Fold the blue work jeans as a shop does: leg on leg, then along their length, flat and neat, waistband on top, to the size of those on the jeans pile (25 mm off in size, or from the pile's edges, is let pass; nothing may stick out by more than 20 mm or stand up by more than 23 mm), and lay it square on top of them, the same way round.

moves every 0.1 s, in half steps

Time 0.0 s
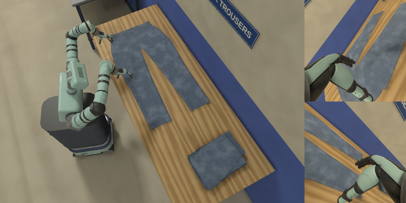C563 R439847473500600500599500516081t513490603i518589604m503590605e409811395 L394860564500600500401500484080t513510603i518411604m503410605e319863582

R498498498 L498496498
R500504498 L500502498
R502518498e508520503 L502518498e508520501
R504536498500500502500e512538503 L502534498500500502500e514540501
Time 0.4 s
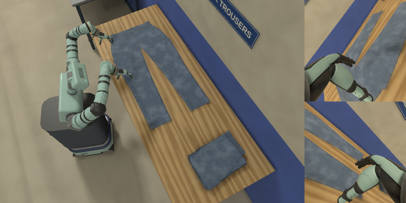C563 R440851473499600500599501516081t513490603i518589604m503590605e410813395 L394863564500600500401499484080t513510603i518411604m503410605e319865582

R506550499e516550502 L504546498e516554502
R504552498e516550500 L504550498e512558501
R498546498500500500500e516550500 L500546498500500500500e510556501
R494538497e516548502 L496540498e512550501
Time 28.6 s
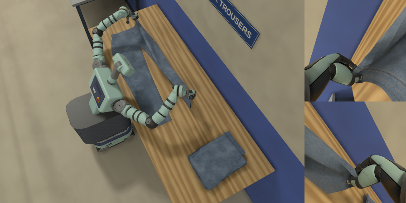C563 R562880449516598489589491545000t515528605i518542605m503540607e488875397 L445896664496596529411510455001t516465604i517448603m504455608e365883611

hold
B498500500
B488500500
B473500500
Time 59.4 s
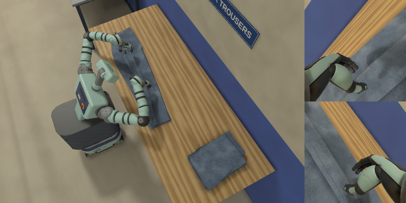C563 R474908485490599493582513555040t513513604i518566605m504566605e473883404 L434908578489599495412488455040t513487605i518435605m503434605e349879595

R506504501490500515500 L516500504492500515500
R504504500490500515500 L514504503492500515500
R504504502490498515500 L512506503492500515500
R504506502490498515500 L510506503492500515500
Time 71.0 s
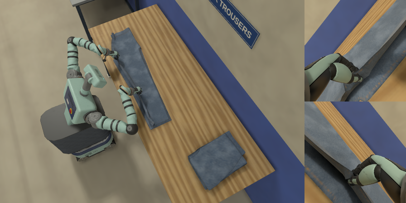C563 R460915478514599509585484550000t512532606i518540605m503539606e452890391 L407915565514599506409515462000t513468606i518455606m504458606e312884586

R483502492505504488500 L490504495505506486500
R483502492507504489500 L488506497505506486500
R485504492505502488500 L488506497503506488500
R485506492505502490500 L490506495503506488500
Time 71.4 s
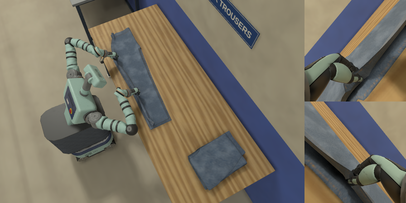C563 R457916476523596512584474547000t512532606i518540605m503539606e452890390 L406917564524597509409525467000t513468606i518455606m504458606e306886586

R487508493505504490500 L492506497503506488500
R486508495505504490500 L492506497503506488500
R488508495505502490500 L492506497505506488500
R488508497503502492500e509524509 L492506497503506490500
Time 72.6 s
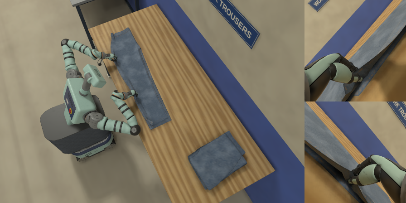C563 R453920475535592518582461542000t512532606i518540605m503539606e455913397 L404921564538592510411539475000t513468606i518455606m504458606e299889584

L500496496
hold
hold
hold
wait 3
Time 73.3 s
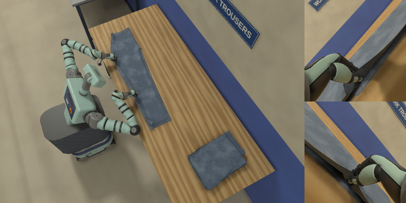C563 R453920476535592518582461542000t512532606i518540605m503539606e455913397 L404921564538592510411539475000t513468606i518455606m504458606e299889585

R502498496497500510500t505534482i496480489m501490493 L502494496499498508500t504465482i498523489m500510494
R504496498492500517500t503517492i499497498m500503498 L502492498497498514500t502483492i499508496m499499498
R504490498490500519500t501493499i500515501m500518500 L500490498496498516500t500507498i500489500m500486500
R498490500490500519500t500482499i500520501m500522500 L496492500496498516500t500517499i500486499m501483500
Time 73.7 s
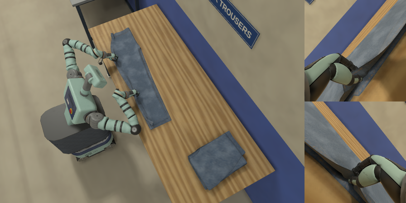C563 R454920475523597512586474544005t512531604i518548606m503549605e456910398 L404921564528596508408529473006t513469604i517451606m503450605e301888585

R498492500492500517500t501480500i499521499m500519500 L496494500494498516500t500520499i500481499m501484500
R500494500492500517500t500487499i499513499 L498494498494496516500t500514500i500488499m500489500
R498496498492500515500t500496500i499505500 L498496496497496514500t500505500m500495500
R496496496495500512500i500501500m500501500 L494496495497498512500i500499500
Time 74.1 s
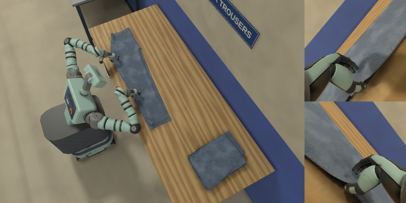C563 R453920475511599506588487545037t513515604i517564605m503564605e456905398 L403920564517598505406518470036t513486604i517436605m503436605e305886586

R492496495495500510500 L490496495497498510500
R488496495495500510500 L491496493497498510500
R486496495495500510500 L490496495497498510500
R489496493495500510500 L490494495497496510500
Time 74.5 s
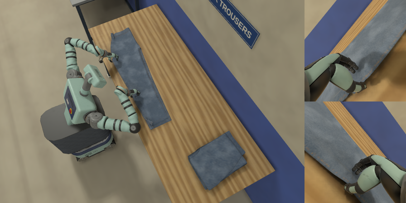C563 R451919474504600502589496545036t513515605i518564605m503564605e456902398 L401920563509600503406510468036t513485605i517436605m503436605e307886586

R491494493497500508500 L492494495497496510500
R490492495497500508500 L494492495497498508500
R490488495497500508500 L494488497497498508500
R492486495497500506500e502498504 L494486497499496506500
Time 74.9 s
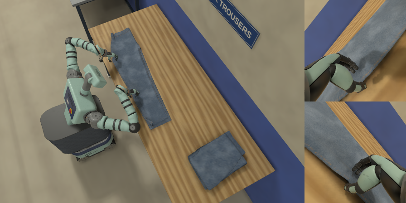C563 R449918473498600499589502545036t513515605i518564605m503564605e455899397 L399918562503600501406503466036t513485605i517436605m503436605e308885586

R494482495498500504500e502498504 L496484498500496504500
R497480494498500504500 L498480500498498504500
R499480494 L496478502500498504500
R501480494 L496480504
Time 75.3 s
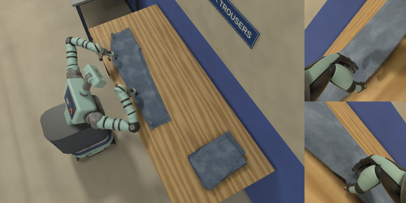C563 R449914472496600498589504545036t513515605i518564605m503564605e455896397 L399914563500600501407501464036t513485605i517436605m503436605e310884586

R505480490 L499482508500498502500
R510480485500500502500 L499482510500496500500
R512480481 L499480514
R516480478 L498478520500498500500
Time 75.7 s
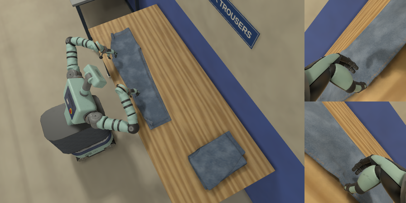C563 R451910469495600498589505545036t513515605i518564605m503564605e454894394 L399910566500600500408500462036t513485605i517436605m503436605e310884586

R521480474 L498476524
R523480470 L499478526500498500500
R525478466e494512477 L499478530
R528478465e494514477 L499476534500496500500
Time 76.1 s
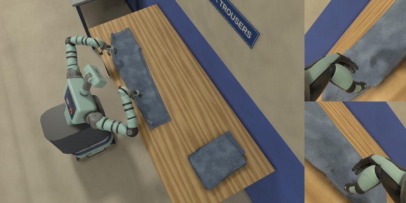C563 R457906462495600498589505545036t513515605i518564605m503564605e452895388 L399906573500600500408500460036t513485605i517436605m503436605e309884585

R532478465e494514477 L500476536
R532480465 L501478534
R518488478 L500486520
R505494492 L499492506
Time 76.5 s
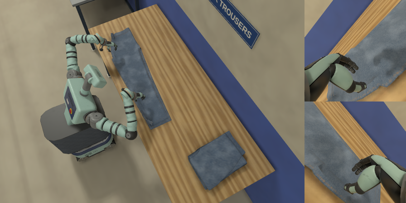C563 R463903457495600498589505545036t513515605i518564605m503564605e450896383 L399903579500600499409500459036t513485605i517436605m503436605e309884585

L498496500
hold
hold
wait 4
R507498487 L498496518500498502500
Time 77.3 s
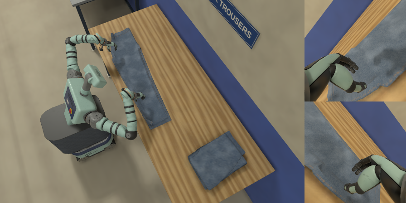C563 R463903457495600498589505545036t513515605i518564605m503564605e450896383 L399903579500600500409500459036t513485605i517436605m503436605e309884585

R517498472498500502500 L498496540500498504500
R522496462498500504500 L499496552497498506500
R524496456497500506500 L498494558497498506500
R527496452497500506500e490516479 L498494564497498506500
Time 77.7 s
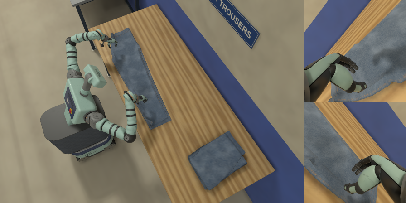C563 R467903449492600496589508545036t513515605i518564605m503564605e448897378 L399902590496600498409495458036t513485605i517436605m503436605e310884586

R531496451497500506500e490516479 L497496568497498508500
R531498449495500506500e490512481 L495498572497498508500
R531498449495500506500e491508485 L494498576497496508500
R531496449495500506500e491508485 L494496576499496510500
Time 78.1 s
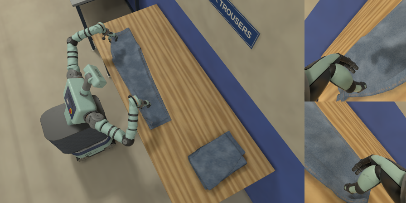C563 R475903438487599494588514545036t513515605i518564605m503564605e445900372 L398902606490599494411488457036t513485605i517436605m503436605e314883586

R531498449495500506500e495508491 L494496576499498510500
R529498453495500508500e495506491 L493496574497498508500
R527498454495500508500e493494491 L491496569497496508500
R526504456495502506500e491494489 L491504567497498510500e560500498
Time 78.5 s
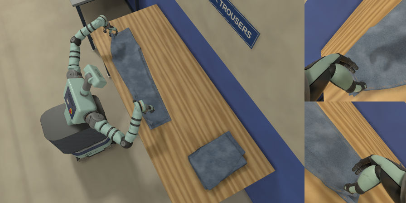C563 R481903428482598491587520545036t513515605i518564605m503564605e442900368 L396902623483598490412480456036t513485605i517436605m503436605e322881586

R524510460495502508500 L492508563499500510500
R521516466495500508500 L492518556499500508500
R519518470495500506500 L493520550499500508500
R517516474495500506500 L494518544499500508500
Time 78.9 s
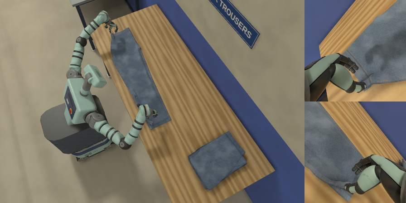C563 R487906420476596488586527544036t513515605i518564605m503564605e441900366 L394906636476596487414473457036t513485605i517436605m503436605e335882584

R512514479497500506500 L495514534499500506500
R505508488 L496508516
L496502502
hold
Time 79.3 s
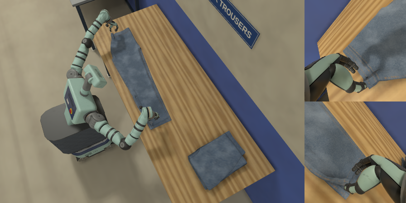C563 R489909417473595487585530544036t513515605i518564605m503564605e440901366 L394908641474596487415471457036t513485605i517436605m503436605e345882582

R496496498
R498498498
hold
hold
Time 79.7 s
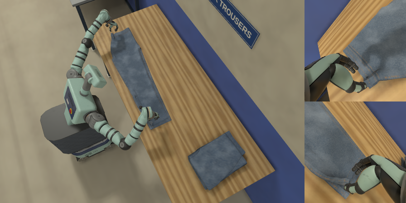C563 R489909417474596487585530543036t513515605i518564605m503564605e440901366 L394908641474596487415471457036t513485605i517436605m503436605e345882582

R498508498 L497508494
R498518498 L495518493
R496522498 L493520493
R496520498 L493520493
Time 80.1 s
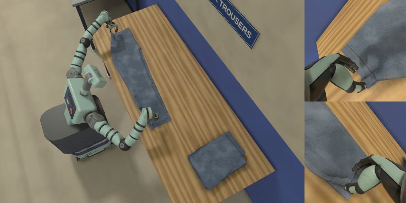C563 R489912417474596487585529544036t513515605i518564605m503564605e440903365 L393912641474596487415471457036t513485605i517436605m503436605e340884584

R496518496 L493518493
R496516496 L493514493
R494514495e504520502 L493512493
R494512495 L491510493
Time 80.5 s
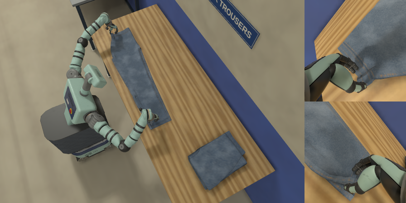C563 R488916417474596487585529543036t513515605i518564605m503564605e439905363 L392916640474596487415471457036t513485605i517436605m503436605e334885586

R494508495 L493508493
R492502495 L491504493
R491500493 L489502493
R489500493 L489502493
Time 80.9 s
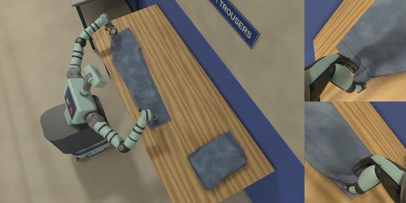C563 R487918416474596487585529543036t513515605i518564605m503564605e438906362 L390918639474596487415471457036t513485605i517436605m503436605e330885586

R485498490 L489500493
R481498488 L487500493
R479498488 L485498492
R477498488 L485498492
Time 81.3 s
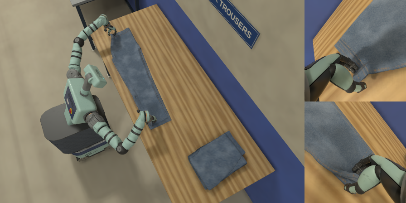C563 R483918414474596487585529544036t513515605i518564605m503564605e435906359 L388919638474596487415471457036t513485605i517436605m503436605e326886587

R479498488 L487500493
R483498490 L489500493
R485500490 L489500493
R485502488 L489500493
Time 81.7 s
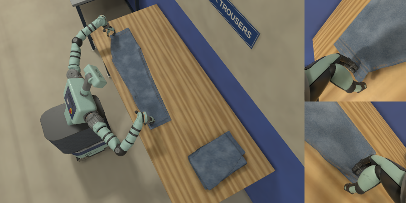C563 R480918412474596487585529543036t513515605i518564605m503564605e432906356 L386919636474596487415471457036t513485605i517436605m503436605e322886587

R487502489 L489500493
R487502491 L490500495
R489502493 L492502495
R491502493 L492502495
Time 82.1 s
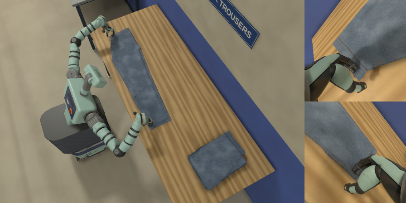C563 R478919410474596487585529543036t513515605i518564605m503564605e430908355 L384920636474596487415471457036t513485605i517436605m503436605e319886587

R490504495 L492502495
R492504495 L494502495
R494504495 L494504497i501501500
R494504497 L496504498
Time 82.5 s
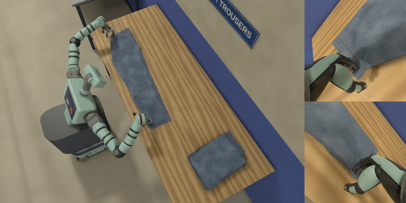C563 R477921410474596487585529543036t513515605i518564605m503564605e430909354 L383921635474596487415471457036t513485605i518436605m503436605e318886587

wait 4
Li500500501
hold
Ri500500501
hold
R498496500t500498500i500502501m500503500 L496500498t500502500i500497500m500497500
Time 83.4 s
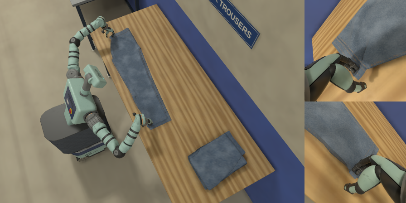C563 R476921409474596487585529543036t513515605i518564606m503564605e430910354 L383921635474596487415471457036t513485605i518437606m503437605e317886587

R498482500t500493500i500508500m500508500 L496488498t500507500i500491500m500491500
R496468498i500509500m500509500e504476504 L496474500i500491499m500490500
R496464498502496496500i500506499m500505500e504484504 L498468498500500498500i500492499m500493500
R496468498505494492500i500501499m500501500e507498507 L498468496503500494500i500497500m500499500
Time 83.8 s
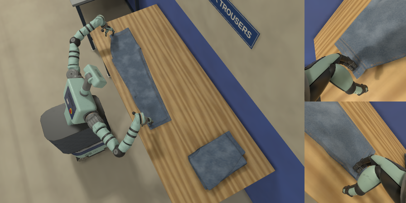C563 R476915410476596488585527545051t512509605i518572606m503572605e430906354 L383916635475596487414472457052t513492605i518427605m503427605e318885587

R496472500505492490500m500499500 L497468492505500492500i500501500m500502500
R498472502505490488500i500499500 L499470490505500492500
R500472504507490489500 L499470486503500492500i500502500
R500476504507490489500 L498472480503500490500
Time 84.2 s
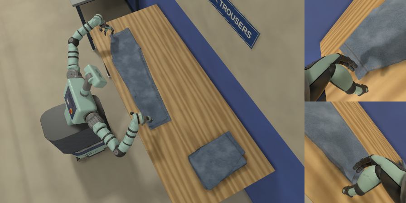C563 R477910411484598491583518553050t513508605i518571605m503571605e431908355 L383910633481598491413479456050t513492605i518429605m503429605e315885587

R501480506507490491500 L498476478505500490500
R501484508507490491500 L500480476505500490500
R503488508507492491500 L500484476503500492500
R503490508505492490500 L500488476503500492500
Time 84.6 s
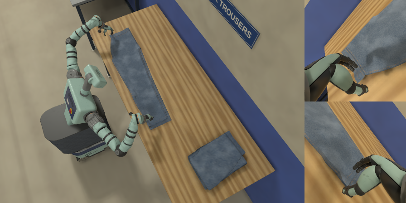C563 R478907413492600495580509559050t513508605i518571605m503571605e432910356 L384907628488599494412487455050t513492605i518429605m503429605e309886586

R501494508505492492500 L500492476503500492500
R501496508505494494500 L500494478503500494500
hold
hold
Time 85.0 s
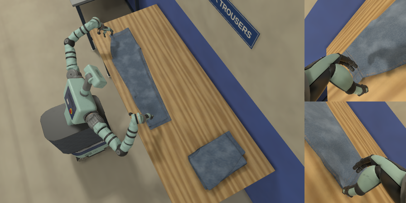C563 R479907415496600497578505562050t513508605i518571605m503571605e434912358 L384906624491600496411490455050t513492605i518429605m503429605e305886585

L498498498
hold
R496496498 L498494498
R494484497500500498500e483472486 L496482498e504486500
R494466495e463428472 L494466497500500498500e500466496
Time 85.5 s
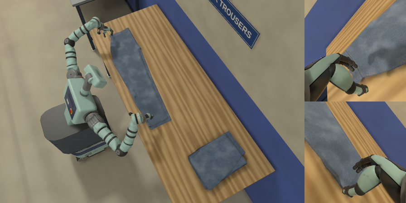C563 R479906415496600497578505562050t513508605i518571605m503571605e432910356 L384905624491600496411490455050t513492605i518429605m503429605e305886585

R493450493502500498500e455402469 L492450495e499446492
R492444495502500498500e456396476 L494444495500500498500e503436490
R496450498e465402484 L498448498e503432490
R500460498e471414489 L500458498e501430488
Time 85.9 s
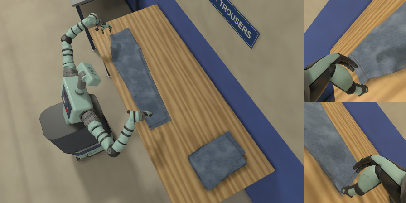C563 R477894414497600497578504562050t513508605i518571605m503571605e423887351 L383893624493600496411492455050t513492605i518429605m503429605e304873583

R500460500e469406491 L500458500e501426488
R500458500e467396493 L500456500e504420484
R500460496e464390494 L498456500e504412480
R501462494e482424498 L500460500e508410479
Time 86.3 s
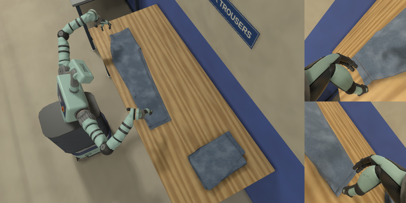C563 R478884415497600497578504562050t513508605i518571605m503571605e415864349 L383884624493600496411491455050t513492605i518429605m503429605e304855580

R500468496e504468500 L500466500e514414477
R502480500500500500500e514490503 L502478500500500502500e516426480
R504494500500500502500e512494503 L502494500e517450488
R502500500 L500502500500500502500
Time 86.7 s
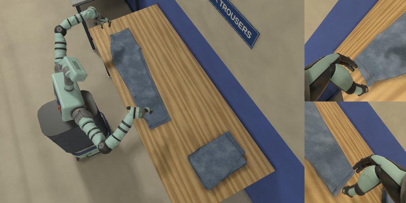C563 R479880414496600497578505562050t513508605i518571605m503571605e415858349 L384880624492600495411491455050t513492605i518429605m503429605e306839576

hold
R498496500
hold
hold
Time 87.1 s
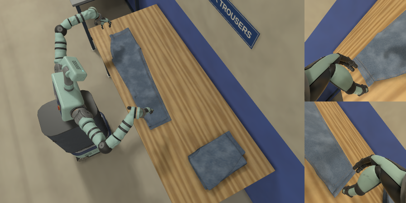C563 R479881415496600497578505562050t513508605i518571605m503571605e416858349 L384880625491599495411490455050t513492605i518429605m503429605e307839576

L494494497
L492496503502496496500
L487494511503492494500
L482494520501488490500
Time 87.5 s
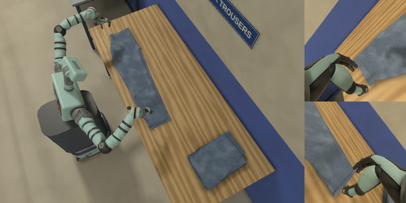C563 R479881415496600497578505562050t513508605i518571605m503571605e416858349 L383880626493600496412492452050t513492605i518429605m503429605e305840576

L477496526501484486500
L473498529502482484500e473514505
L473504533502480480500e467520505
L475510534500478476500e465534509
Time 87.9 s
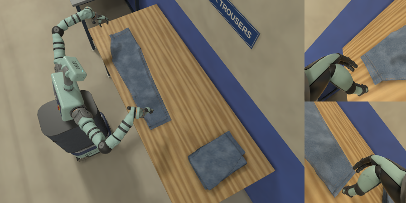C563 R479880415496600497578505562050t513508605i518571605m503571605e416858349 L379881633507600497420504441050t513492605i518429605m503429605e297845577

L483520530499480472500
L498528524497482468500e470556515
L517538512494484463500e478566516
L545544496490486459500e492580517
